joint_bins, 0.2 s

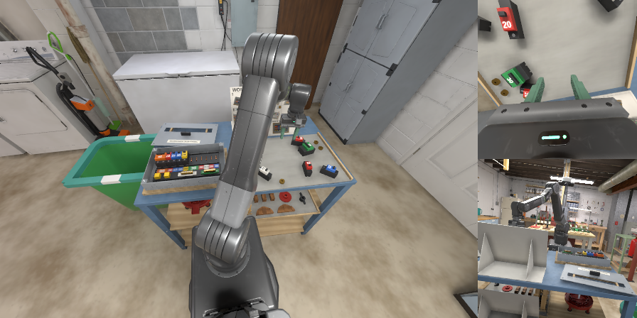R joints 35 43 70 0 67 -24, 490 -379 140, 0 1 -100, 20 98 1, 53. Torso joints 457. Camera -91 -16 667, 66 -12 -74, -18 -98 0

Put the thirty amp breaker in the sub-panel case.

143 143 100 127 141 81 123 128
